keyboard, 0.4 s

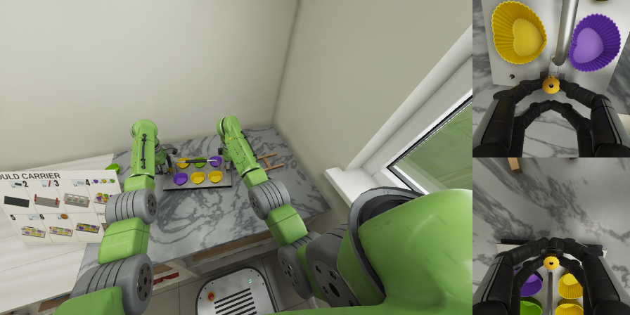R -28 637 492, 0 100 1, 16 1 -99, 0, tips 18 -10 143, 18 5 141, -18 18 146, -18 -18 146. L -351 638 467, 0 100 -1, 16 -1 -99, 18, tips 18 17 146, 18 -18 146, -18 -5 142, -18 5 142. Base. Head -17 49. Camera 678, 0 76 65, 100 0 0

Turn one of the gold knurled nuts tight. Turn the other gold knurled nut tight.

R> a5 s14 e48 z11 thumb 0 -2 0 index 0 2 0 middle 0 4 1 ring 0 -3 1 L> d5 w14 e48 x14 thumb 0 19 10 index 0 -28 17 middle 0 -19 13 ring 0 19 13
